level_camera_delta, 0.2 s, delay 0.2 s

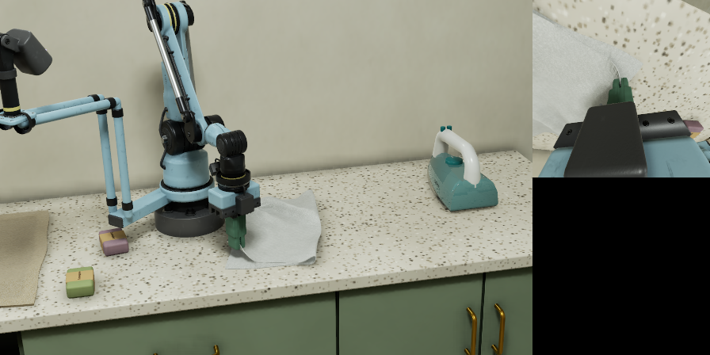R -92 804 1627, -1 100 0, -79 0 -61, 2. Camera 844, -1 38 93, 100 4 0

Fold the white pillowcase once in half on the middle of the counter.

R501512482500488500503
